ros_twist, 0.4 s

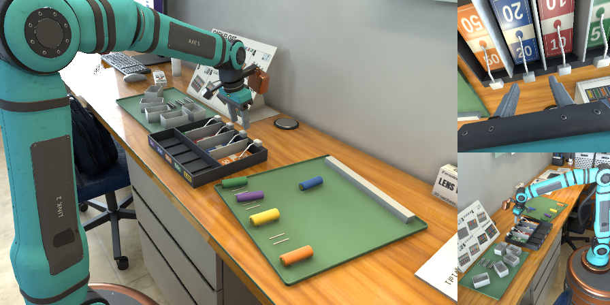R 624 339 89, 21 5 -98, -21 98 0, 55. Camera 198 -577 561, 34 80 -50, 92 -39 0

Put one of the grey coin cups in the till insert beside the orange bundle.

twist: {linear: {x: -0.074, y: 0.274, z: -0.001}, angular: {x: -0.05, y: 0.21, z: 0.02}}
gripper: {position: 0.104}
